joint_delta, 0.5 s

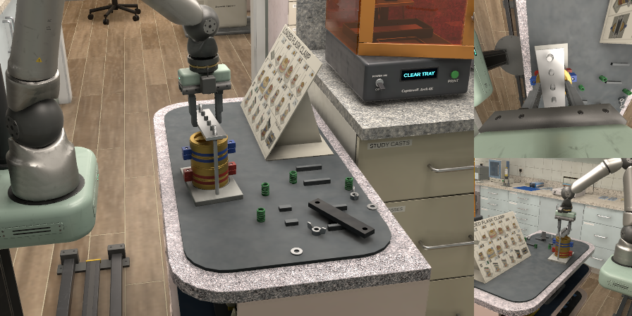R joints 50 12 65 125 -15 51 -73, 408 61 176, 0 0 -100, 99 13 0, 46. Torso joints 482. Base. Camera 283 -1300 741, 13 89 -44, 99 -15 -3

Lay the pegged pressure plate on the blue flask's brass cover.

R456538464519449462547491 B500500500
